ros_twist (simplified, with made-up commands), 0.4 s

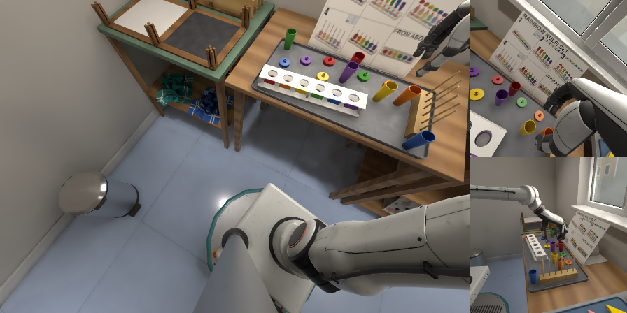R 680 43 186, -1 -1 -100, 97 25 -1, 60, tips 21 26 177, 34 107 178, 9 107 178, -14 57 93, -31 56 84. Base. Camera -15 192 550, 28 23 -93, 63 -78 0

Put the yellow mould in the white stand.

twist: {linear: {x: 0.011, y: 0.015, z: -0.160}, angular: {x: 0.00, y: -0.01, z: 0.10}}
gripper: {position: 0.062}
thumb: {thumb_x: 0.002, thumb_y: 0.002, thumb_z: 0.000}
index: {index_x: 0.000, index_y: 0.000, index_z: 0.000}
middle: {middle_x: 0.000, middle_y: 0.000, middle_z: 0.000}
ring: {ring_x: 0.000, ring_y: 0.000, ring_z: 0.000}
little: {little_x: 0.000, little_y: 0.000, little_z: 0.000}
cmd_vel: {linear: {x: 0.000, y: 0.000}, angular: {z: 0.000}}
